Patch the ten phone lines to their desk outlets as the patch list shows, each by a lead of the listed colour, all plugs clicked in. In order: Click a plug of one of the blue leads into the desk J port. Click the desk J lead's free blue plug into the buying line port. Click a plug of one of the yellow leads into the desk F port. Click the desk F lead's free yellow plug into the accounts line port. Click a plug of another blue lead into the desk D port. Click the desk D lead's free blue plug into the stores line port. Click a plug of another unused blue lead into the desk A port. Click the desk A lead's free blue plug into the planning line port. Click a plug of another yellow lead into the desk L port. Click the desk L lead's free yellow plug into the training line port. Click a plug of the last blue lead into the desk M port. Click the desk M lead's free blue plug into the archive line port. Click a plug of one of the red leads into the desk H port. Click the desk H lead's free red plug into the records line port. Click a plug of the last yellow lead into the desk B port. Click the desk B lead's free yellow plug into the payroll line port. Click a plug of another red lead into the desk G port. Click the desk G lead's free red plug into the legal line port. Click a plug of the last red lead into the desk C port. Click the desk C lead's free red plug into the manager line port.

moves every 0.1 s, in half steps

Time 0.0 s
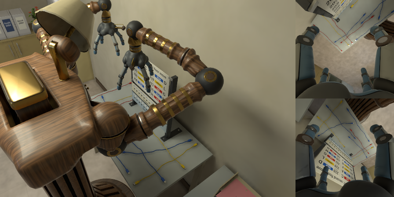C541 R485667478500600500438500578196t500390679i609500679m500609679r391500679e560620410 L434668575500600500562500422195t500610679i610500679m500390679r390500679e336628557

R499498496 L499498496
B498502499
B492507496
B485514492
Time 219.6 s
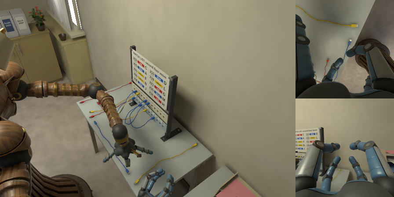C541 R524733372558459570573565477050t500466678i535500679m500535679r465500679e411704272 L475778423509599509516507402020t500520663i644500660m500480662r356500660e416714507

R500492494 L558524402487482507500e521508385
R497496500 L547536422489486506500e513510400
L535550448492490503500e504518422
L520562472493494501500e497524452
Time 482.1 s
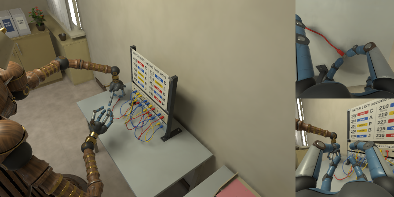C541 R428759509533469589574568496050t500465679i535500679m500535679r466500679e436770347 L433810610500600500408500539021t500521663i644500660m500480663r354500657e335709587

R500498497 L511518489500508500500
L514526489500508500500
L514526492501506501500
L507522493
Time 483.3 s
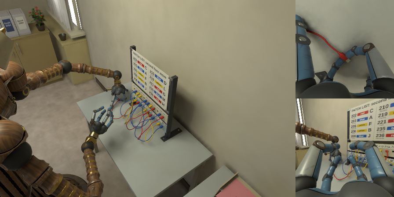C541 R428759509533469589574567496050t500465679i535500679m500535679r466500679e436770347 L436820608499600500411500545012t500516661i641500662m500485661r355500659e340716585

Lt500493495i493500505m500511492r508500506
Lt500493496i493500506r508500506
L500498497i493500506r508500506
L500490497i493500505r508500506
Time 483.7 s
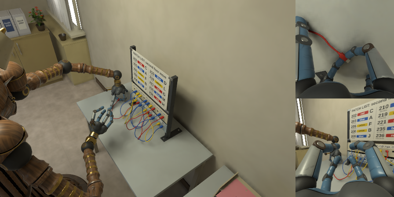C541 R428759509533469589574567496050t500465679i535500679m500535679r466500679e436770347 L436819608499600499411500545010t500515660i636500666m500486660r361500663e340716585

L497480497t500493496i493500505m500511493r508500506e500484503
L496464496i495500503r508500505
L492448492r508500505
L483426483m500512492r508500505
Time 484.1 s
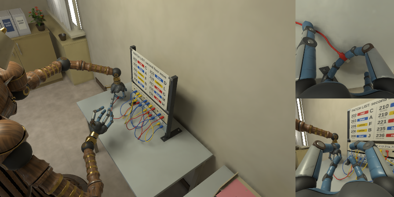C541 R428759509533469589574568496050t500465679i535500679m500535679r466500679e436770347 L435811607499600500411499545010t500515661i624500674m500485661r372500670e338711586

L470410479r508500505e466450517
L455402466497500503500r509500505e458442517
L445402453494500508500e459444513
L445406439490500513500e472446508
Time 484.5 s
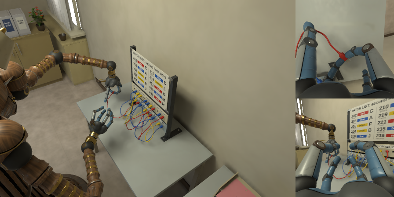C541 R428759509533469589574567496050t500465679i535500679m500535679r466500679e436769347 L425790599496600499411497545010t500515661i623500675m500486661r381500676e326698590

L455410426490498516500i506500496r503500501
L486414412496496516500
L518422400501496513500r502500501e552452493
L544432394508496506500e565450489
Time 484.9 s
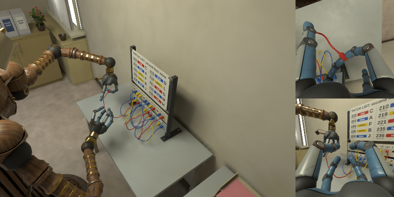C541 R428759509533469589574567496050t500465679i535500679m500535679r466500679e436770347 L422774582488599498410491543010t500515661i624500674m500486661r383500677e327687591

L555438394514496497500e568458486
L558442394523496489500e565458483
L557442398527496482500e562452480
L550448405525496477500e554458480
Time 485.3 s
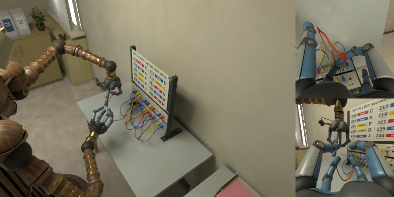C541 R428759509533469589574567496050t500465679i535500679m500535679r466500679e436770347 L436760558498599516407492537010t500515661i624500674m500486661r384500677e340675587

L542456421525496477500e552464479
L530468445518498482500e540476483
L518480465510500487500e525486489
L506490483504500493500
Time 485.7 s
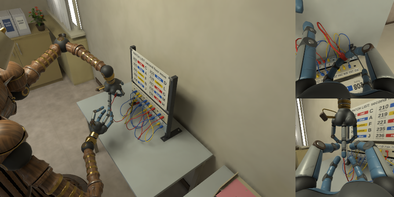C541 R428759509533469589574567496050t500465679i535500679m500535679r466500679e436769347 L442754547510595529406499535010t500515661i624500674m500486661r384500677e348669583

hold
hold
hold
hold
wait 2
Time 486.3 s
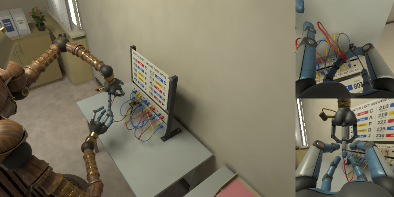C541 R428759509533469589574568496050t500465679i535500679m500535679r466500679e436769347 L442754547511595528406500535010t500515661i624500674m500486661r384500677e348668583

hold
R503494511t500505500i495500500m500494500r505500500 L496502487
R508488525 L492506477
R513482544499500499500t500505500i495500500m500494500r506500500 L489508469
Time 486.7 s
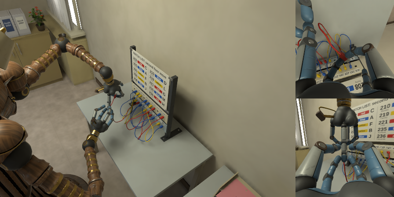C541 R430758513533469589574567496041t500470679i531500679m500530680r470500679e436770350 L441755544511595529406500535010t500515661i624500674m500486661r384500677e349669583

R516482558t500505500i494500500m500494500r505500500e507506555 L489510466
R517496559t500504498i494500497m500493497r506500497e506506557 L489510469
R517508551t500502500i498500500m500497499r502500500e503504551 L490506473
R514510540i499500500e500502542 L494502483
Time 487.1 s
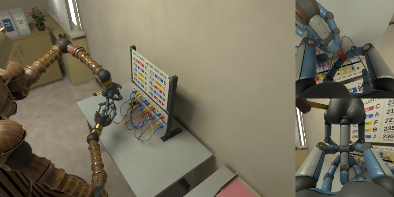C541 R434758526533469589574567496031t500474678i526500678m500525678r474500678e437771361 L439757539511595529406500535010t500515661i624500674m500486661r384500677e351670582

R511506531t500500501m500501501e500502534
R507500524e500500525 L497498497
R504496516499500501500t500503500i498500500m500498500r503500500e501498518
R503494506t500505500i496500500m500495500r506500500e501498510
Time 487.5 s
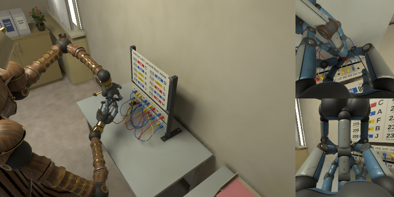C541 R436758531533470589574567496029t500476679i525500679m500525679r475500679e437771367 L439757539511595528406500535010t500515661i624500674m500486661r384500677e351670582

Rt500505500m500495500e501500504
Rt500505500i496500500m500495500r506500499
Rt500505500i496500500m500495500r506500499
Rt500505500i495500500m500495500r506500500
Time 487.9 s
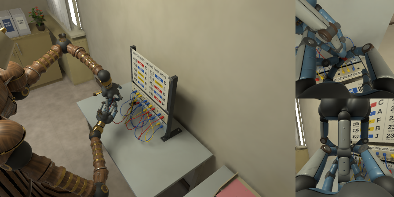C541 R436758531533470589574567495017t500482679i520500679m500519679r482500679e437772367 L439757539511595528406500535010t500515661i624500674m500486661r384500677e351670582

Rt500506500i495500500m500494500r505500500
Rt500502500i495500500m500494500r499500500
Rt500500499i495500500m500499499r499500499
Ri497500500
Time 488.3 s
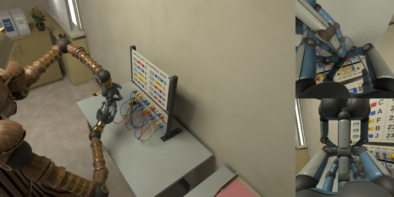C541 R436758531533470589574567495013t500484679i515499680m499516680r482500679e437772367 L439757539511595528406500535010t500515661i624500674m499486661r384500677e351670582

Rt500509496i493501495m501489494r511500495
hold
Rt500506498i494500496m500491496
Rt500504498
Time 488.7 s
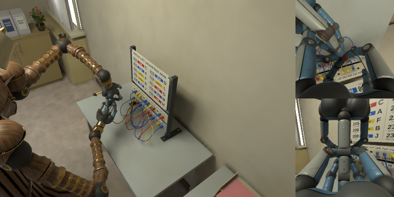C541 R436758531533470589574567495004t500489678i512500677m500512678r487500677e437772367 L439757539511595528406500535010t500515661i624500674m499486661r384500677e351670582

Rt500505498i494500497m500491496r507500497 L499498496499500501500
Rt500505497i493500496m500490495r509500496 L499498496489500506500
Rt500506497i492500496m500489494r510500495 L499500496476500510500
Rt500507496i491500495m500488493r511500494 L500498497463500511500
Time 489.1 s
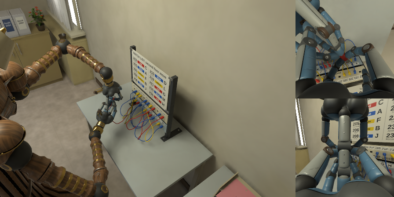C541 R436758531533470589574567495003t500489678i511500677m500511678r488500678e437772367 L438757538505599516406499535010t500515661i624500674m499486661r384500677e349673583

Rt500508495i490500494m500487492r512500493 L500498497458500514500t500495497i504500497m501509494
Rt500509495i489500493m500486492r513500492 L499498499462500513500t500498499i501500499m501503498e489542508
Ri488500493m499485491r514500492 L500498497472500508500t500501500i501500500m501500500
Rt500510494i487500492m499484490r515500491 L500498497483500506500t500501500m501499500
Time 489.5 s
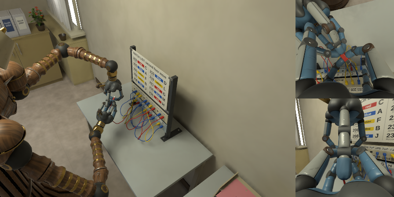C541 R436758531533470589574567495002t500489678i511500677m500511678r488500678e437771367 L438757538496599491406500535012t500516662i622500675m498485662r384500677e345681586

Rt500511493i486500491m500483489r517500490 L499496496493500504500t500502499m501498499
Ri485500490m500481488r518500489 L500486497t500502499m501498499
Rt500512493i483500490r519500488 L500474500t500502500i505500497m501497500r495500497
Rt500513492i482500489m500480487r520500487 L500450503i504500498
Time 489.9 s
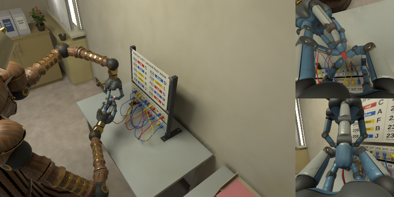C541 R436758531533470589574567495002t500490678i511500677m500511678r488500678e437771367 L438753538495599489406499535017t500519661i627500673m499482661r382500676e346681586

L499428501500498500500i510500494r486500493e501462496
L493412490503490500500t500501501i508500494m500499501r484500491e497446494
R499498499500502500500 L486404477506478500500i513500490r484500489e497440492
R503496508499506501500 L475402460510466499500t500501501i511500491m500499501r488500491e492428489
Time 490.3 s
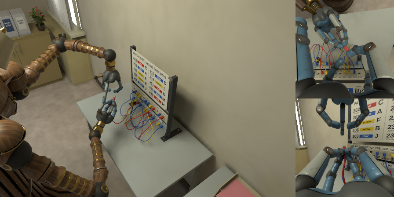C541 R436758532534470589574568494002t500490678i511500677m500511678r488500678e437772367 L436734535497600492403499524019t500520662i638500664m499481662r364500665e344670585

R508492523496514504500 L467408448513460499500i509500492r489500491e490420484
R514488542492522506500 L470426453510464499500i506500495e494432483
R518486558487528510500e446538582 L477444463506472500500r496500496e500448483
R521486564486532511500e424548590 L484458473504478501500r498500498
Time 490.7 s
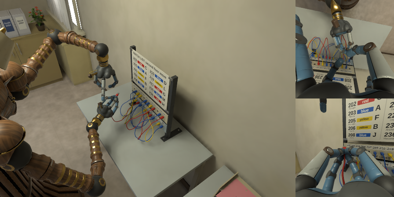C541 R441756542551479584567571477002t500490678i511500677m500511678r488500678e431777380 L430719527500600499400500498020t500520663i646500657m499480662r355500658e341654581

R521494558487532510500e438528593 L489474483503486500500
R520494554489528508500 L494486489503494500500
R518494552489528508500 L496488490500496500500
R520496554489528508500 L496490490500496500500
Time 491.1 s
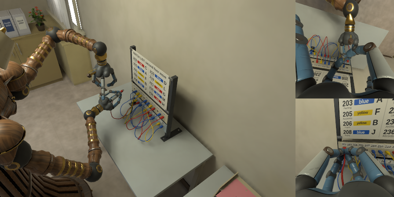C541 R446756553567488574557572460002t500490678i511500677m501511678r488500678e422778401 L429716525500600500400500492020t500520663i646500658m499480662r355500658e341649580

R520510562489528508500e490458612 L496494493
R521524569489526508500e484452615
R520532565490522507500e479456598
R520534551494516506500e479464575
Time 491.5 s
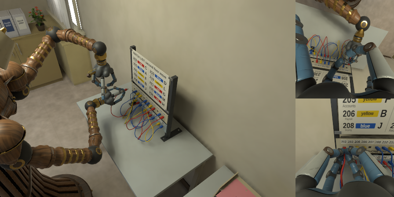C541 R452762569581498559543571444002t500490678i511500677m501511678r488500678e419769424 L429715525500600500400500491020t500520663i646500658m499480662r355500658e341649579

R521530535497508503500e486474548
R524524524e493480530
R524518516499500501500e497486520
R520512511e500488517
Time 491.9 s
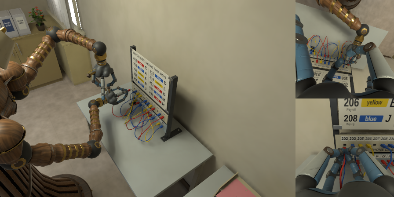C541 R458768575582500557541570442002t500490678i511500677m501511678r488500678e417765431 L429715525500600500400500492020t500520663i646500658m499480662r355500658e341649579

R511506506
hold
R500498497
hold
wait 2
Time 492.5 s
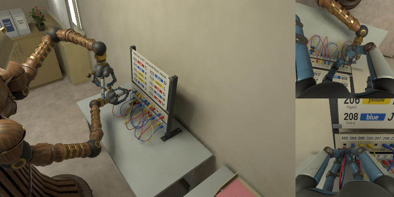C541 R459769575582500557541570442002t500490678i511500677m501511678r488500678e417764432 L429715525500600500400500492020t500520663i646500658m499480662r355500658e341649579

R501496499503502503500
R504496501504502507500
R508496506506502511500
R513496507507504513500
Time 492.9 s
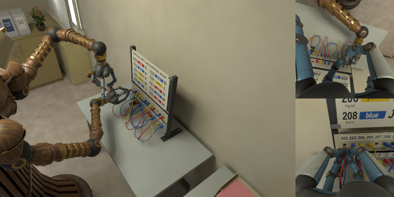C541 R460769576583502556536574443002t500490678i511500677m501511678r488500678e417764433 L429715525500600500400500492020t500520663i646500658m499480662r355500658e341649579

R513496507506504508500
R510498504503502506500
R507498504
R508496503501500501500
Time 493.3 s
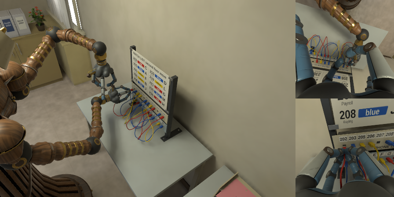C541 R463769578584505555532577445002t500490678i511500677m501511678r488500678e416762436 L429715525500600500400500492020t500520663i646500658m499480662r355500658e341649579

R510496504
R510496504
R511498506
R517498508
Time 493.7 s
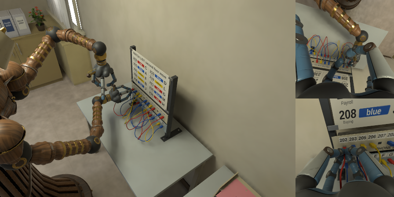C541 R465769580584505555531578445002t500490678i511500677m501511678r488500678e416761437 L429715525500600500400500492020t500520663i646500658m499480662r355500658e341649579

R517496508e504482518
R517496508e504482516
Re501486513
hold
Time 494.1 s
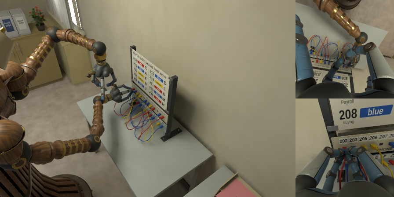C541 R466769581584505555531578445002t500490677i511500677m501511678r488500678e416759438 L429715525500600500400500492020t500520663i646500658m499480662r355500658e341649579

R506498500
R501498496
R500498497
hold
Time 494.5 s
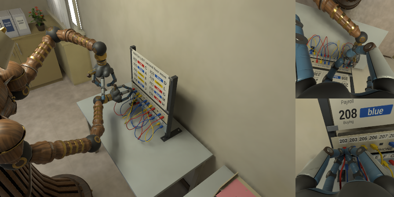C541 R466769581583505555531578445002t500490678i511500677m501511678r488500678e416760438 L429716525500600500400500492020t500520663i646500658m499480662r355500658e341649580

hold
R499498496
R497498494
hold
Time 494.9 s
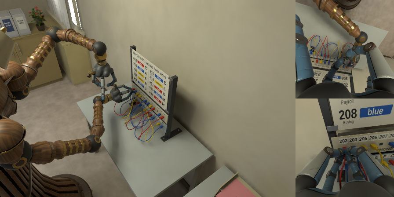C541 R466769580583505555531578445002t500490678i511500677m501511678r488500678e416760438 L429715525500600500400500492020t500520663i646500658m499480662r355500658e341649580

Ri483500488m499480487
Rt500507495i489500493m499487492r512500492
Rt500495499i502500498m499502498r499500498
Rt500488501i512500502m499512501r490500501
Rt500487502i513501503m499514502r488500502
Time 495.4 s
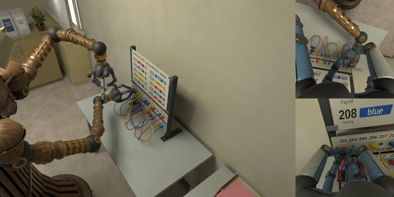C541 R466769580583505555531578445016t500481678i517500677m500517677r483500677e416760437 L429715525500600500400500492020t500520663i646500658m499480662r355500658e341649580

Rt500491502
Rt500497501i504500501m500505501r496500501
Rm500501500
hold
hold
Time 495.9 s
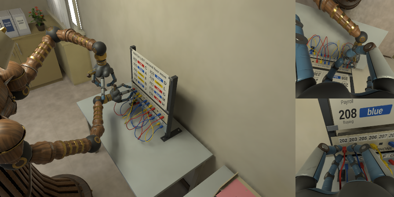C541 R466769580583505555531578445029t500476679i524500679m500524679r476500679e416760437 L429715525500600500400500492020t500520663i646500658m499480662r355500658e341649579

R486496489t500496500i505500500m500504500r496500500
R473494479
R458492466r496500500e500520480
R448484459e499522479
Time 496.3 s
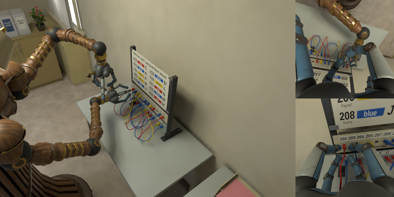C541 R459768575583505555531578445036t500472679i528500679m500528679r472500679e416763434 L429715525500600500400500492020t500520663i646500658m499480662r355500658e341649579

R443466458e497520480
R445442459501502499500e497512486
R441428458e499508490
R438422452e499508493
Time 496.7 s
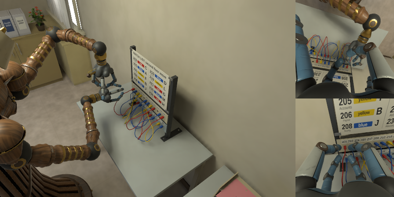C541 R446755566583505555531578445037t500472679i529500679m500528679r472500679e416768429 L429715525500600500400500492020t500520663i646500658m499480662r355500658e341649580

R431436434e494520480
R431456417500500497500t500498500i502500500m500503500r498500500e490534462
R463478407503496494500t500494500i506500500m500507500r494500500e496544434
R503496404504496493500r494500500e503548409
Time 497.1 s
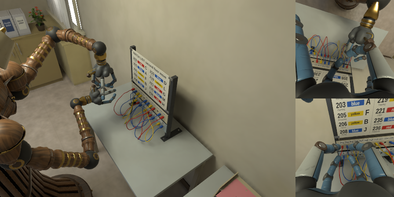C541 R435747549582503557534577447045t500468679i532500679m500532679r468500679e415775419 L429715525500600500400500492020t500520663i646500658m499480662r355500658e341649579

R524506408503496492500e501546402
R527506422503496492500e496542408
R527504434504496490500e479544414 L499498499
R527504436506496489500e472540415
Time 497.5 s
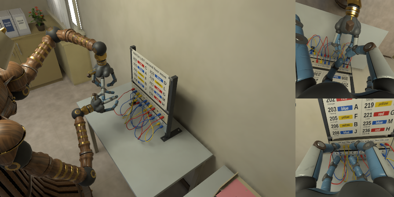C541 R441749532579497561541576450050t500466679i534500679m500535679r465500679e412785398 L429715525500600500400500492020t500520663i646500658m499480662r355500658e341649580

R524502439506496489500e477530421
R523498443507496487500e469528429
R523498449508498489500e463528435
R521498451508498489500e473518439
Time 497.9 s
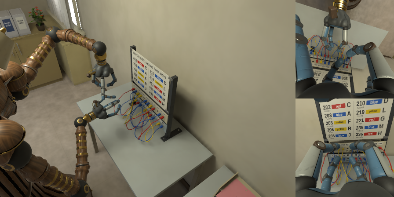C541 R445748521577487563549575455050t500466679i534500679m500535679r465500679e405792381 L429715525500600500400500492020t500520663i646500658m499480662r355500658e341649580

R521496451507496487500e492508438
R523494449508496486500e507500436 L497500500
R524494448510498484500e521490436 L493502504503502497500
R524494445508498483500 L489504506504504496500
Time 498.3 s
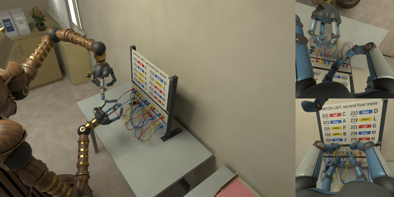C541 R450747510573475564559571461050t500466679i534500679m500535679r465500679e405793366 L428716526501600501400502493020t500520663i646500658m499480662r355500658e340649580

R524494445510496482500 L489504506504504496500
R528494438511496480500 L483508511506508494500
R540492415513494476500e557454407 L463522534510516487500
R548492395513492473500e569434385 L442534555514524483500
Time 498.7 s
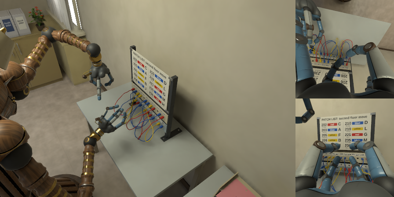C541 R455745496566460564569565468050t500466679i534500679m500535679r465500679e414786348 L424719530507600506400507500020t500520663i646500658m499480662r355500658e331651583

R551496384511492475500e562424381 L426542568517530483500
R554500381508494480500e550418385 L419548578517534489500
R555504380503494489500e535414385 L418552582513534496500
R555506380497494497500e520410384 L419552583507534504500e383554504
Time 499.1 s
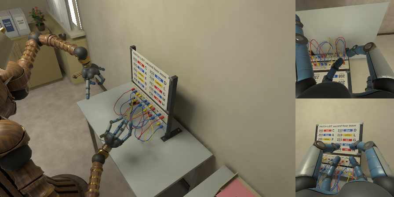C541 R467746467555449566580555476050t500466679i534500679m500535679r465500679e424768321 L406731551519597513406515529020t500520663i646500658m499480662r355500658e303662588

R555504380490496507500e504408383 L421552585501534513500e401548497
R555498380489498514500e493402385 L424548582494532520500e424542494
R552492383486498520500e483394390 L431544575490530524500e451534499
R551488390483500523500e475388398 L443538565489526523500e475522497
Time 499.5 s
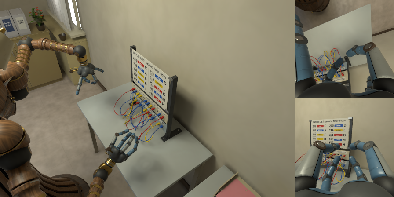C541 R478746441559463572573562472050t500466679i534500679m500535679r465500679e422746295 L390742568508600504415504552020t500520663i646500658m499480662r355500658e284672588

R545486401484500521500e473392414 L460526545490518518500
R535486417487500518500e476404434 L476514527496510513500
R524492442490502516500e483432458 L490504510499504507500
R514496466493502510500 L497500500
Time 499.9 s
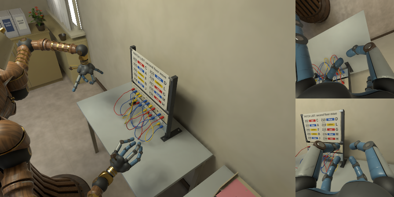C541 R485745426563478574564569466050t500466679i535500679m500535679r465500679e416725279 L386745574500600499418501558020t500520663i646500658m499480662r355500658e282674587

R504496484
R500498494500500500500
hold
R500498500
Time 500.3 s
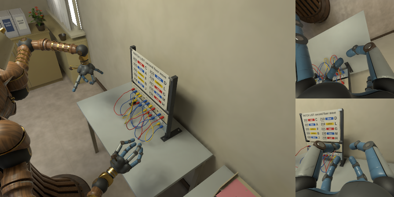C541 R486745425563479575564569465050t500466679i535500679m500535679r465500679e415723278 L386745574500600500418500558020t500520663i646500658m499480662r355500658e282674587

hold
R499498499
hold
hold
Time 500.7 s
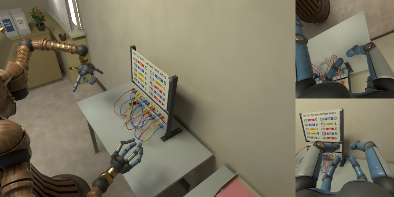C541 R486745425563479574564569465050t500466679i535500679m500535679r465500679e415723278 L386745574500600500418500558020t500520663i646500658m499480662r355500658e282674587

hold
L499498499
hold
